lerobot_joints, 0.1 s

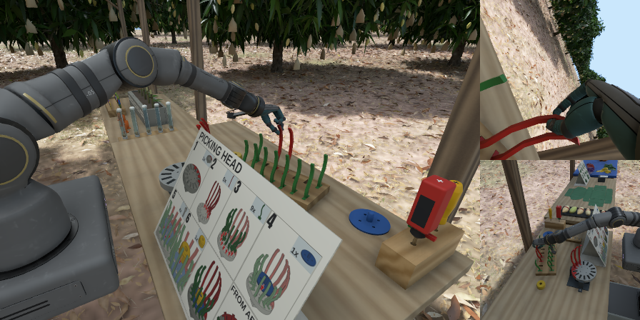R joints -31 65 -15 53 -59 19 60, 724 212 169, 40 -27 -87, 90 28 33, 2, tips 13 29 104, 13 50 105, 5 37 62. Torso joints 591. Base. Camera 209 -437 479, 43 78 -46, 87 -49 0
{"j1.pos": -31.3, "j2.pos": 65.3, "j3.pos": -15.2, "j4.pos": 52.7, "j5.pos": -59.0, "j6.pos": 18.8, "j7.pos": 60.2, "grip.pos": 3, "thumb_x.pos": 13.0, "thumb_y.pos": 28.6, "thumb_z.pos": 104.4, "index_x.pos": 13.0, "index_y.pos": 50.4, "index_z.pos": 105.4, "middle_x.pos": 4.8, "middle_y.pos": 36.7, "middle_z.pos": 61.8, "t1.pos": 590.9, "forward.pos": 0.0, "left.pos": 0.0, "turn_left.pos": 0.0}

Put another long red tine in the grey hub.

{"j1.pos": -30.8, "j2.pos": 66.7, "j3.pos": -14.7, "j4.pos": 51.0, "j5.pos": -58.7, "j6.pos": 19.1, "j7.pos": 59.6, "grip.pos": 0, "thumb_x.pos": 13.0, "thumb_y.pos": 31.3, "thumb_z.pos": 104.4, "index_x.pos": 14.1, "index_y.pos": 45.5, "index_z.pos": 105.4, "middle_x.pos": 4.7, "middle_y.pos": 36.7, "middle_z.pos": 62.2, "t1.pos": 590.9, "forward.pos": 0.0, "left.pos": 0.0, "turn_left.pos": 0.0}
